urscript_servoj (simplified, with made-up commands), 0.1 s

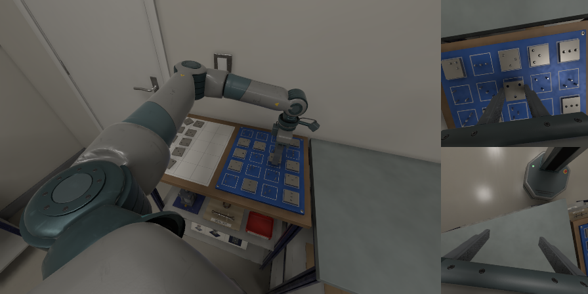R joints -30 135 29 114 123 -68 40, 519 -345 251, 0 0 -100, 0 100 0, 128. L joints 90 39 -99 99 -92 81 -6, 625 217 47, 0 0 -100, -91 -41 0, 49. Torso joints 730. Base. Head 44 44. Camera 115 56 578, 51 49 -70, 69 -72 0
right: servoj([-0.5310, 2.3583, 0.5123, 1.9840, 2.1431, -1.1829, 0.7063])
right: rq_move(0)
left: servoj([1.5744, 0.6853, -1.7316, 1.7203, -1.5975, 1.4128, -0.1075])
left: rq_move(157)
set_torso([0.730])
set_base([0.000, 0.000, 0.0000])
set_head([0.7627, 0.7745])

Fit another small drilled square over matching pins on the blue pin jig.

left: servoj([1.5646, 0.6843, -1.7347, 1.7159, -1.6056, 1.4049, -0.1096])
left: rq_move(175)
